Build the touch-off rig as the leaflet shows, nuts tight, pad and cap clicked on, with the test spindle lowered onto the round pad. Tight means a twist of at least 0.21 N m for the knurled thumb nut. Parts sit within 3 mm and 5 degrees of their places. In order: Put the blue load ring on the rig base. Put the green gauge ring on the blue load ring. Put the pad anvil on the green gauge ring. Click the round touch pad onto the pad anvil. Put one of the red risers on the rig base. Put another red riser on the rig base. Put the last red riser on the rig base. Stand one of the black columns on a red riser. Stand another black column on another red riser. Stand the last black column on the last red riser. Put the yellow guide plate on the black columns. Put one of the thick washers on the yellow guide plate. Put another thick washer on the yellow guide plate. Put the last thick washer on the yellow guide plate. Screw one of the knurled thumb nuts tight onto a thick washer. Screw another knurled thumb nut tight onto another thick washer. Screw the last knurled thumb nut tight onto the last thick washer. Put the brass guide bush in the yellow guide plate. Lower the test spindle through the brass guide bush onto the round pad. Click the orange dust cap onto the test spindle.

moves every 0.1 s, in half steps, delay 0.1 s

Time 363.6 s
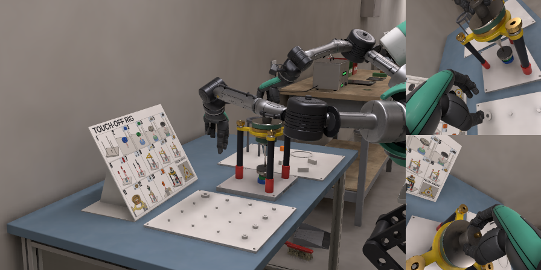C514 R556584670498600508432493573023t516527624i524565625m507566625r490542556l478542551e638531706 L517604635500600500485500401033t515477624i524429625m506429625r490460566l479461559e564564548

Rt500499500
Rt500498500i500501500m501501500
R501504499t500498500i500502500m500502500
Rt500495500i500505500m500505500r500500501l500500501
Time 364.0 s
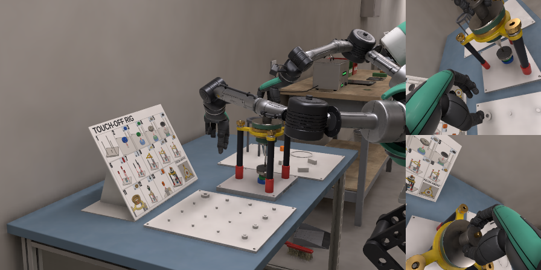C514 R557585670498600508432493573028t516525624i524568626m507568626r490542556l478542551e638531706 L518604635500600501485500401033t515477624i524429625m506429625r490460566l479461559e564564548

Rt499491500i500510500m500511499r500500503l500499504
Rt499487500i500514500m500514499r500499503l500499503
Rt499490500i500510500m500510500r500498507l501498505
Rt500495500l501500503
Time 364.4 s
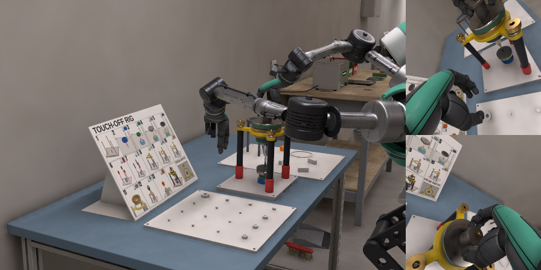C514 R557585670498600508432493573047t515516624i524578626m507579625r490542559l478541554e638532706 L518604635500600501485500401033t515477624i524429625m506429625r490460566l479461559e564564548

Rr500500504l500500503
Rr500500502l500500502
Rr500500502
hold
Rl501500501
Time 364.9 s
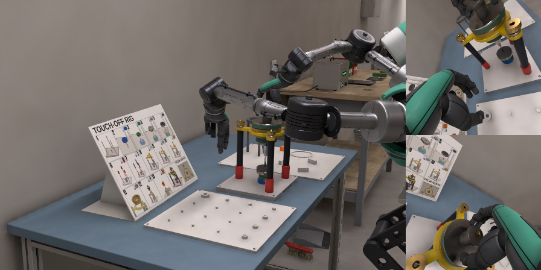C514 R557585670498600508432493573057t515511624i524583626m507583626r490540566l478540558e638532706 L518604635500600501485500401033t515477624i524429625m506429625r490460566l479461559e564564548

hold
R501496501
R501490501l500499501
R500468500
R500442500
R504422510
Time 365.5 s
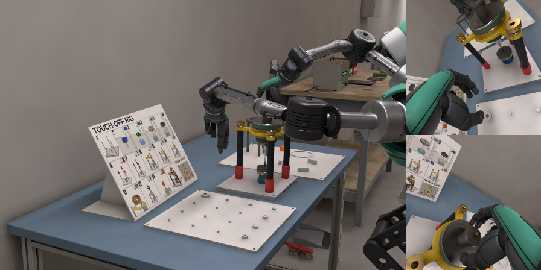C514 R557584670498600508432493573057t515511624i524583626m507583626r490540566l479539559e638531706 L518604635500600501485500401033t515477624i524429625m506429625r490460566l479461559e564564548

R508420526500498500500
R518458557497496500500
R524504587497496500500
R528534606499496499500
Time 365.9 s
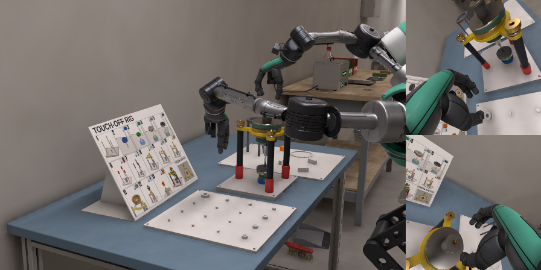C514 R559569676498600508431493572057t515511624i524583626m507583626r490540566l478539560e643527708 L518604635500600501485501401033t515477624i524429625m506429625r490460566l479461559e564564548

R531540608499496499500
R531538606499496499500
R529536604500496500500e563532553
R529536604500496500500m500499500e566532547
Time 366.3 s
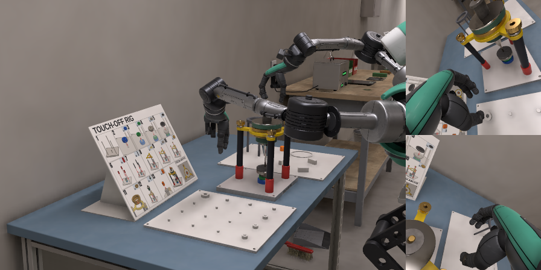C514 R565576698498600506429495570057t515511624i524583626m507583626r490540566l478539560e656534723 L518604635500600501485500401033t515477624i524429625m506429625r490460566l479461559e564564548

R529536604497496500500e564536542
R529538604e563540537
R528538606499496499500e560540532
R528538606e557538526
